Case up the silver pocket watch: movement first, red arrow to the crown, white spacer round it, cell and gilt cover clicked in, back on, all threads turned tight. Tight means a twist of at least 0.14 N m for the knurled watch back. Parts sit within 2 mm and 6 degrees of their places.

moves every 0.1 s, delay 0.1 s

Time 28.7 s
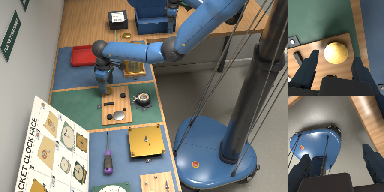C547 R536711578500600500524500597094e605671544 L452732477501600500531500595062e527657455

L501500500500500500500
hold
hold
L500506500
L501511500
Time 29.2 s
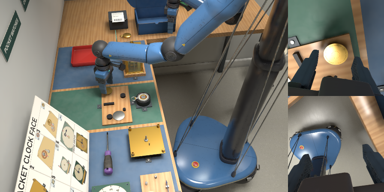C547 R536711578500600500524500597094e605671543 L452733477500600500530500595062e527657456

L500511500
L500509500
hold
L500501500
L500500500500500500483
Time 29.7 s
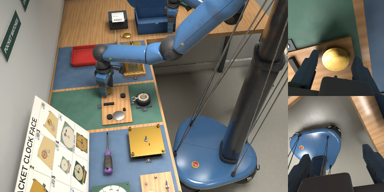C547 R536711578500600500524500597094e605671543 L452737477500600500530500595062e526656456

hold
hold
L500500500
hold
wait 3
L500494500
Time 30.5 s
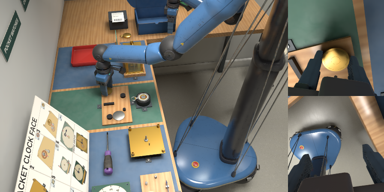C547 R536711578500600500524500597094e605671543 L452737477500600500530500595048e525656456

L502488499
L509486497
L519486495
L531488491
L541491488
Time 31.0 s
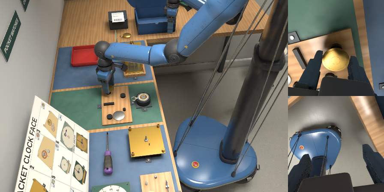C547 R536711578500600500524500597094e605671544 L457730476500600500530500595048e536663453

L546494486
L547497486
L547499486
L545500487
L541502488
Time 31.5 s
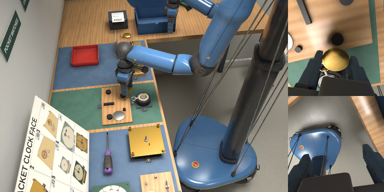C547 R536711578500600500524500597094e605671544 L483728468500600500530500595048e562671445

L535503490
L524503493
L513503496
L506503498
hold
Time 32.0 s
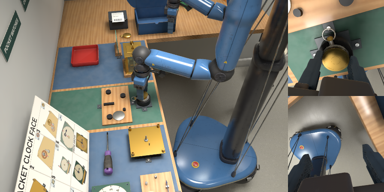C547 R536711578500600500524500597094e605671543 L496729463500600500530500595048e573672442

hold
hold
L500501500
L500503500
L500503500
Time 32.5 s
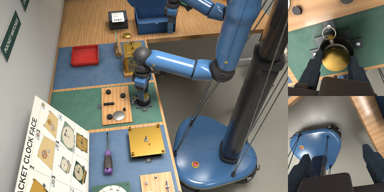C547 R536711578500600500524500597094e605671543 L496730463500600500530500595048e573672442

L500503500
L500503500
L500503500500500500510
L500501500500500500505
hold
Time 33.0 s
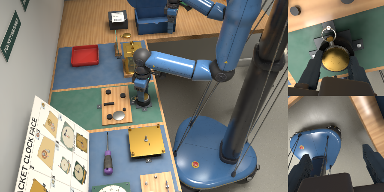C547 R536711578500600500524500597094e605671543 L496732463501600500530500595048e573671442

hold
hold
hold
hold
hold
L500497500
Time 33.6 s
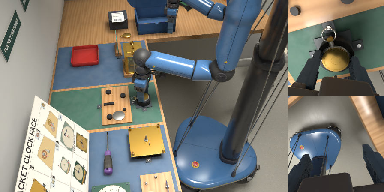C547 R536711578500600500524500597094e605671543 L496732463501600500530500595053e573672442

L500495500500500500467
L500496500
hold
hold
hold
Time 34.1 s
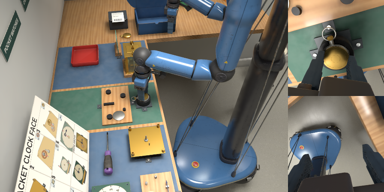C547 R536711578500600500524500597094e605671543 L496730463501600500530500595035e573672442

hold
hold
L500502500
L500504500
L500505500
L500506500
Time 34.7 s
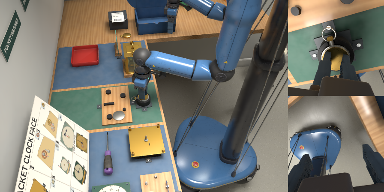C547 R536711578500600500524500597094e605671543 L496731463501600500530500595020e573671442

L500507500
L501509500
L501510500
L501511500
hold
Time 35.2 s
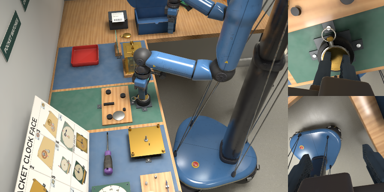C547 R536711578500600500524500597094e605671543 L496731463500600500530500595020e573671442

hold
L501501500
L499492499500499500540
L492488493500491500540
L484490485500482500540
L475495477500472500540
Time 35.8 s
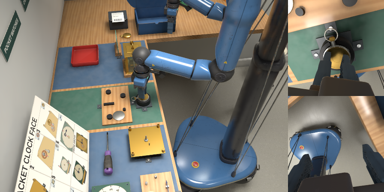C547 R535712578500600500524500597094e605671544 L495729462500600500525500597020e572672442

L467498471500464500540
L464501468500461500536
L464504469500460500500
L468506472500460500500
L474507477499462501500
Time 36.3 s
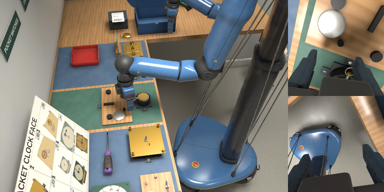C547 R536711578500600500524500597094e605671544 L477729447501600501459500591068e557670443

L484508485499471501500
L492507492500481500500
L497504497500490500500
hold
hold
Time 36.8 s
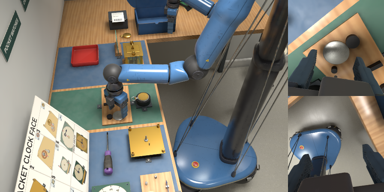C547 R536711578500600500524500597094e605671543 L468732440500600500421500561068e548668441

hold
L500505501
L500510501
L500511500
L501510500
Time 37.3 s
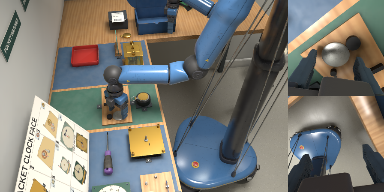C547 R536711578500600500524500597094e605671543 L468736440500600500421500562068e548668441

L500508500
L500506500
L500504500
hold
hold
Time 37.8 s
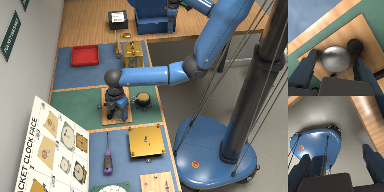C547 R536711578500600500524500597094e605671543 L468739440500600500421500562068e547668441

L500499500500500500480
hold
L500500500
hold
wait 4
L500490500
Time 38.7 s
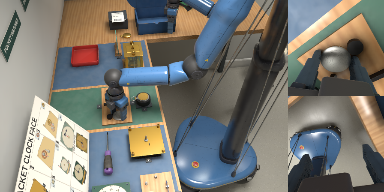C547 R536711578500600500524500597094e605671543 L468739440500600500421500562054e547668441

L501481501500498500500
L505481504500490500500
L510484508500480500500
L518487515500468500500
L525490522500458500500
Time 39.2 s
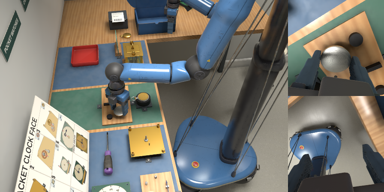C547 R536711578500600500524500597094e605671543 L471731442500600500413500549054e550668442

L527493525500454500500
L528496525500454500500
L529498525501454500500
L528499524501453500500
L525501522500453500500
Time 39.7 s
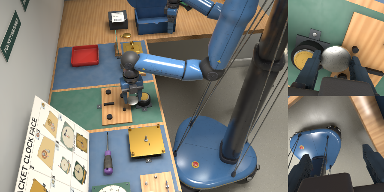C547 R536711578500600500524500597094e605671544 L486728455500600500406500466054e565671443

L521502519500455500500
L514503513501465500500
L508504507501477500500
L504502503500488500500
hold
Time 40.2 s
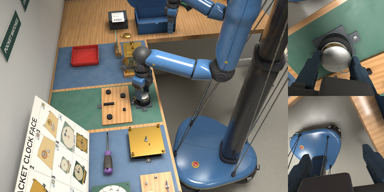C547 R536711578500600500524500597094e605671543 L496729463500600500453500412054e574672442

hold
L500502500
L500504500
L500504500
L500503500
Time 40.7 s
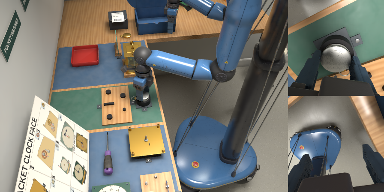C547 R536711578500600500524500597094e605671543 L496730463500600500454500411054e574672442

L500503500
L500502500500502500500
L500501500500514500500
L500500500500528500500
L500500500500541500500
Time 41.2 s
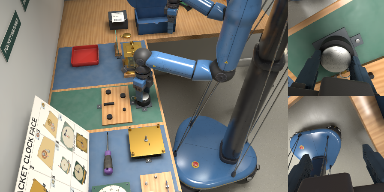C547 R536711578500600500524500597094e605671543 L496731463500600500441500419054e573671442

L500500500500550500500
L500500500500553500500
L500500500500553500500
L500500500500553500500
L500500500500554500500
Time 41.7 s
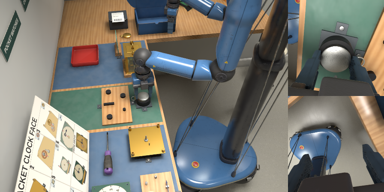C547 R536711578500600500524500597094e605671543 L496732463500600500400500502054e573672442

L500500500500554500500
L500500500500553500500
L500500500500553500500
L500500500500554500500
L500500500500554500500
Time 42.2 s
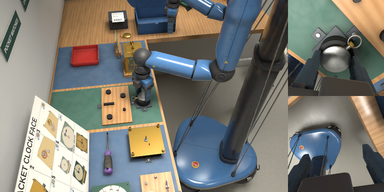C547 R536711578500600500524500597094e605671543 L496732463500600500450500587054e573672442

L500500500500553500500
L500500500500553500500
L500500500500554500500
L500500500500554500500
L500500500500553500500
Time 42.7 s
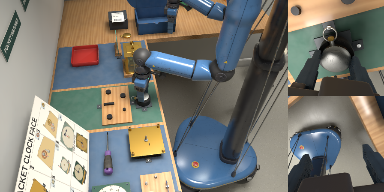C547 R536711578500600500524500597094e605671543 L496732463500600500549500587054e573672442

L500500500500553500500
L500500500500554500500
L500500500500554500500
L500500500500553500500
L500500500500553500500
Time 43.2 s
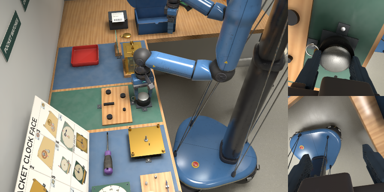C547 R536711578500600500524500597094e605671543 L496732463500600500600500503054e573672442

L500500500500554500500
L500500500500553500500
L500500500500553500500
L500500500500554500500
L500500501500552500500
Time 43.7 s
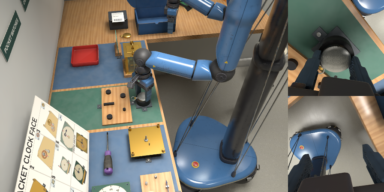C547 R536711578500600500524500597094e605671543 L496732463500600500563500422054e573672442

L500500501500544500500
L500500500500535500500
L500500500500520500500
hold
hold
